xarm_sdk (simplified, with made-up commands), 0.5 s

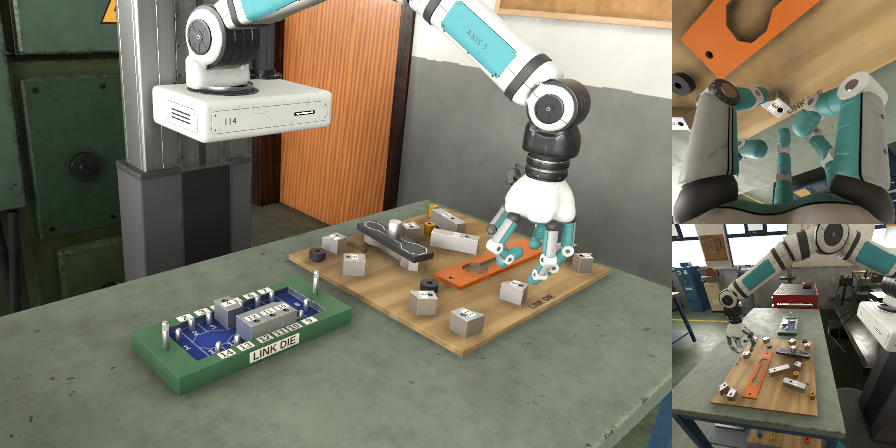R 733 122 67, 0 0 -100, 100 4 0, 40, tips 0 -41 146, 26 -8 108, 12 16 147, -13 18 147, -25 -9 108. Base. Camera 1150 -684 457, -68 64 -36, 67 74 6
arm.set_servo_cartesian([733.0, 122.4, 67.2, 180.0, -0.1, 92.3])
arm.set_gripper_position(213)
arm.move_thumb(0.0, -40.9, 146.3)
arm.move_index(25.6, -8.3, 108.1)
arm.move_middle(12.1, 16.1, 147.0)
arm.move_ring(-13.2, 18.2, 146.7)
arm.move_little(-25.5, -8.6, 108.1)
base.move(0.0, 0.0, 0.0)

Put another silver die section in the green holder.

arm.set_servo_cartesian([732.6, 122.9, 47.6, 180.0, -0.1, 92.3])
arm.move_thumb(0.0, -41.3, 146.3)
arm.move_index(25.6, -8.2, 108.5)
arm.move_middle(12.1, 16.0, 147.0)
arm.move_ring(-12.8, 17.7, 146.6)
arm.move_little(-25.5, -8.5, 108.4)
base.move(-0.2, 0.1, 0.0)
